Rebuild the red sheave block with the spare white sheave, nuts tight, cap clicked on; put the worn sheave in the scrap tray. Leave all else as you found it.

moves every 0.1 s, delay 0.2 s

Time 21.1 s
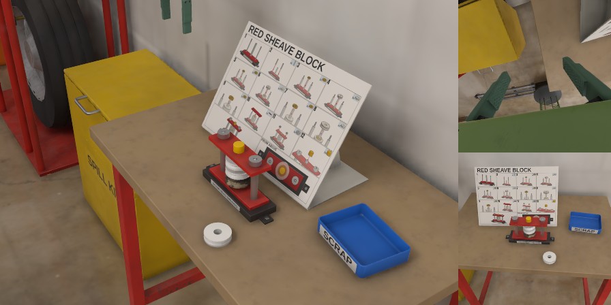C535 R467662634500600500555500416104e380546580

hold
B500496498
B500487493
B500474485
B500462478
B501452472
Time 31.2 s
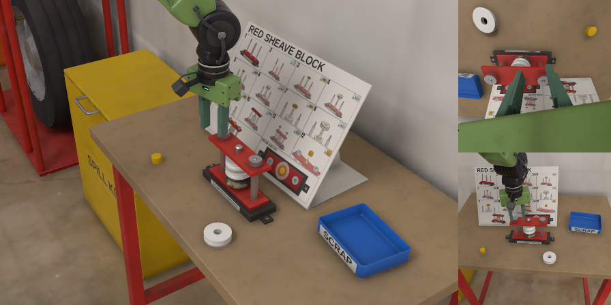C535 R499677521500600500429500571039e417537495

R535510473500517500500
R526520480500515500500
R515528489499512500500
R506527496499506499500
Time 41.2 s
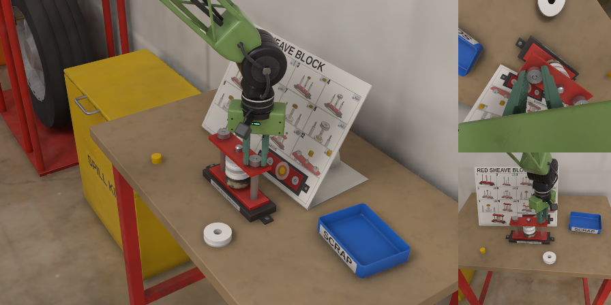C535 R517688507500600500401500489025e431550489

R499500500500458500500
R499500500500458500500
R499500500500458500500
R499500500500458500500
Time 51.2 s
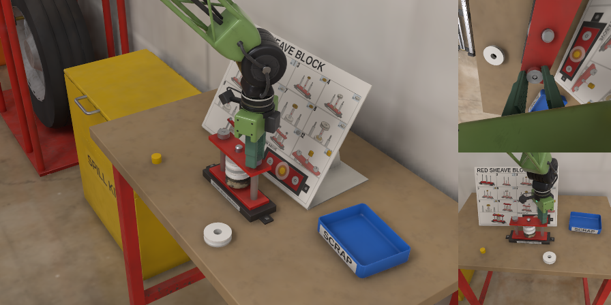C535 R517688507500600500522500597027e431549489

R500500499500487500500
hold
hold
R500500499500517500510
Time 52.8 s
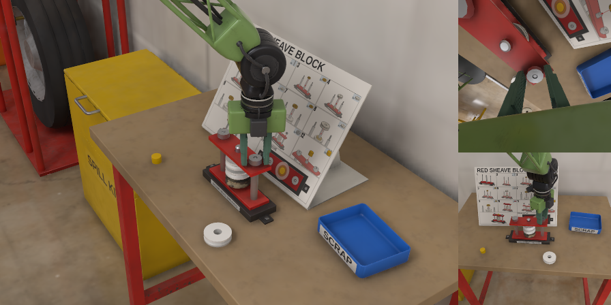C535 R517688507500600500600500492035e431549489

R500500500500541500500
R500500500500541500500
R500500500500541500500
R500500500500541500500
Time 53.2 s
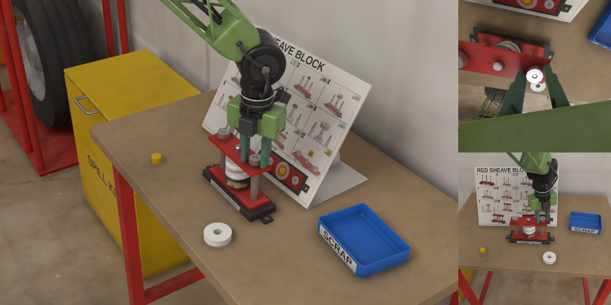C535 R517688507500600500573500431035e431549489

R500500500500540500500
R500500500500540500500
R500500500501541500500
R500500500501541500500
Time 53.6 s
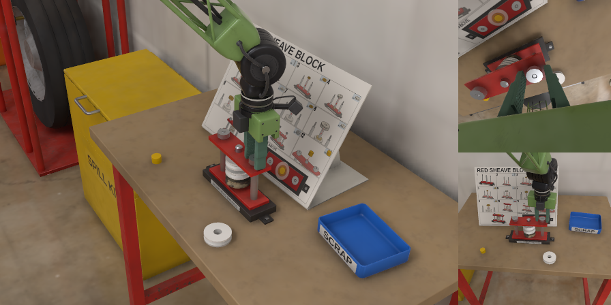C535 R517688507500600500528500404035e431549489

R500500500500541500500
R500500500500541501500
R500500500500541500500
R500500499500540500500
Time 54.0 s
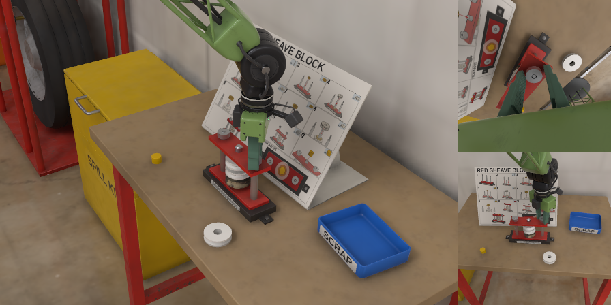C535 R517688507500600500461500408035e431549489

R500500500500540500500
R500500500500541500500
R500500500500541500500
R500500500500541500500
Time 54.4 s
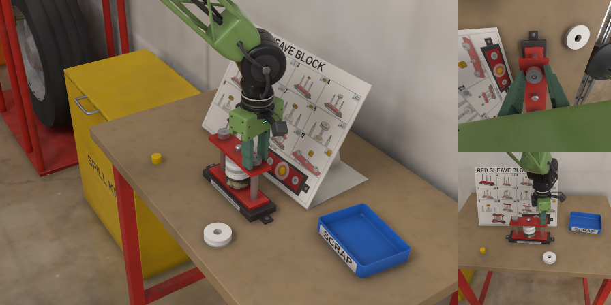C535 R517688507500600500415500447035e431549489

R500501500500541500500
R500500500500540500500
R500500500500540500500
R500500500500541500500
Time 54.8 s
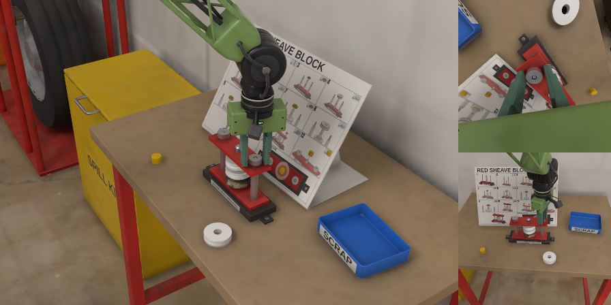C535 R517688507500600500400500497035e431549489

R500500500500535500465
hold
R500500500500497500500
R500500500500476500500
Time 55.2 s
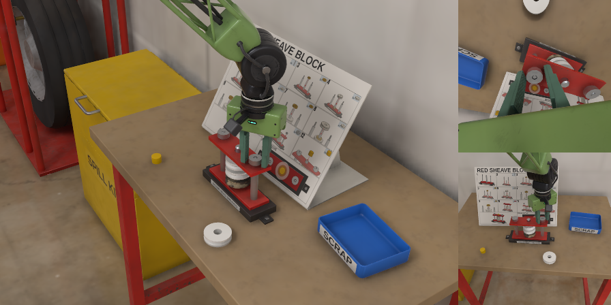C535 R517688507500600500409500540035e431549489

R500500500500463500500
R500500500500459500500
R500500500500458500500
R499500500500458500500
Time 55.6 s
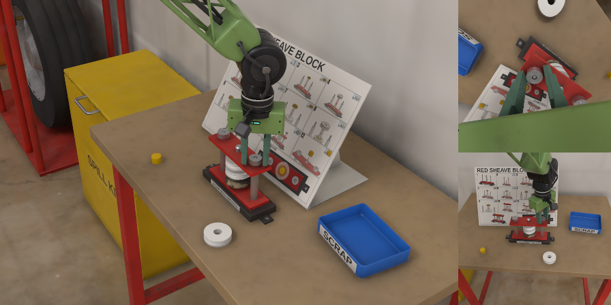C535 R517688507500600500400500497028e431549489

R499500500500458500500
R499500500500458500500
R499500500500458500500
R499500500500458500500
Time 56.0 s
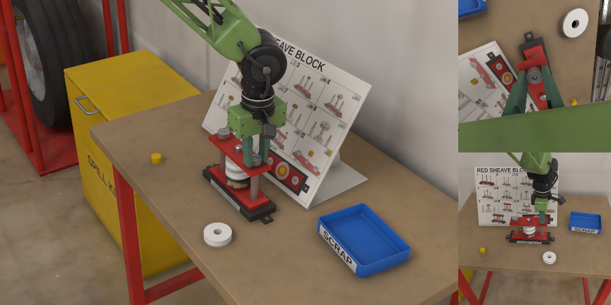C535 R517688507500600500426500433027e431549489

R499500500500458500500
R498500500500458500500
R498500500500458500500
R498500500500458500500
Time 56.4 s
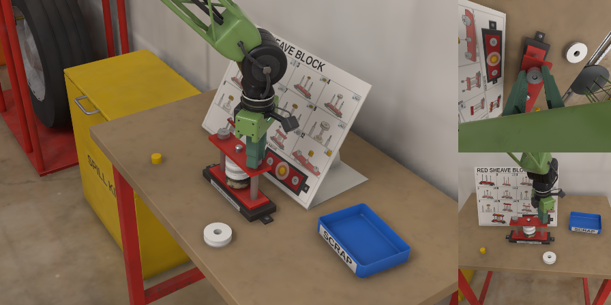C535 R517688507500600500479500402027e431549489

R498500500500458500500
R498500500500458500500
R498500499500458501500
R498500499500458501500
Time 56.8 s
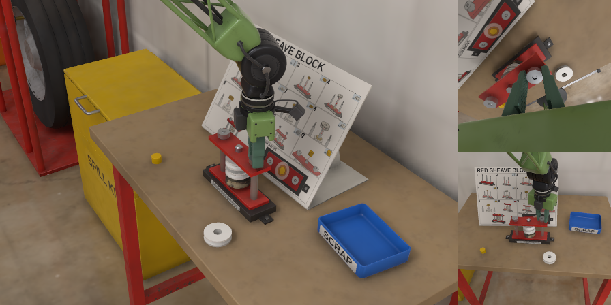C535 R517688507501600500533500406027e431549489

R498500499500458500500
R498500499500458500500
R498500499499458500500
R499500499499458500500
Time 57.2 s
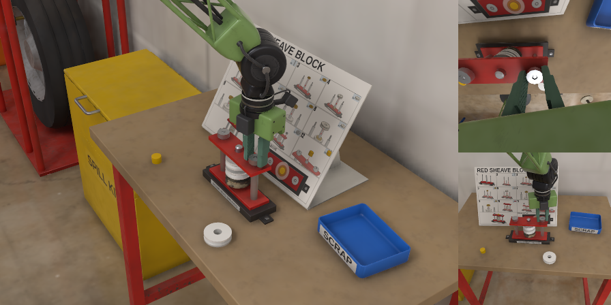C535 R517688508501600501582500443027e431549489

R499500499499458500500
R499500498499458500500
R499500498500458500500
R499500499500458500500
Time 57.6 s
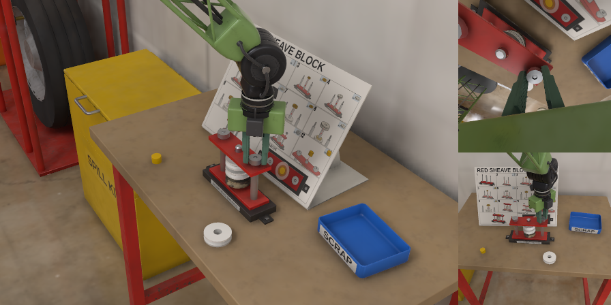C535 R517688508500600500600500502027e431549489

R499500499499458500500
R500500499499458500500
R500500499500458500500
R500500499500458500500
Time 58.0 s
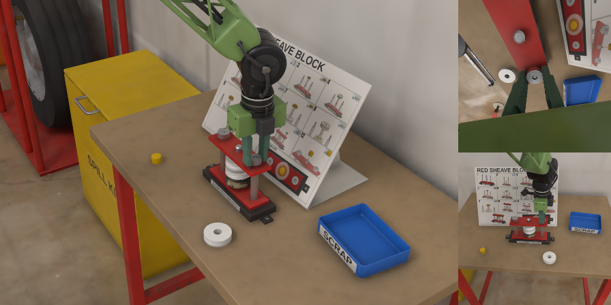C535 R517688508500600500580500560027e431549489

R500500499500458500500
R500500499500458500500
R500500499500458499500
R500500499500470499500
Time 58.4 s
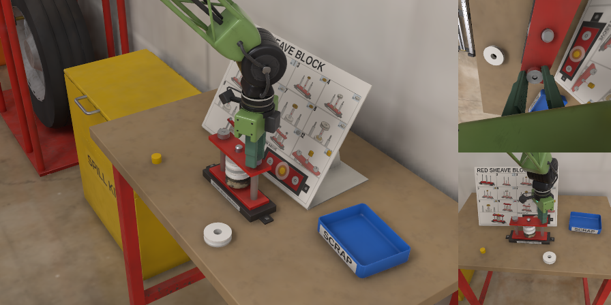C535 R517688507500600500522500597027e431549489

R500500499500487500500
hold
hold
R500500500500517500510
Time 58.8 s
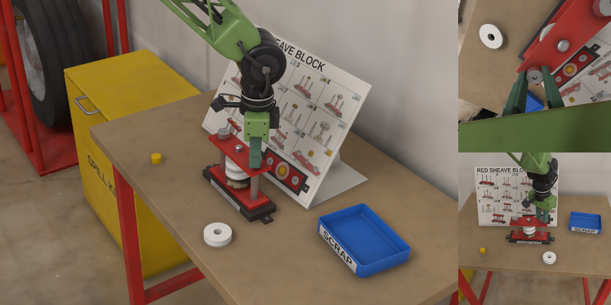C535 R517688507500600500503500600027e431549489

R500500500500534500508
R500500499500541500500
R500500500500542500500
R500500500500541500500
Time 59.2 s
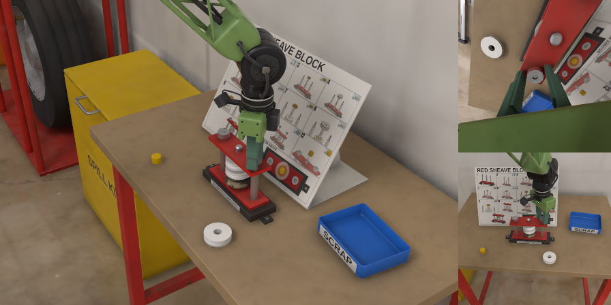C535 R517688507500600500541500591035e431549489

R500500500500541500500
R500500500500541500500
R500500500500541500500
R500500500500540500500
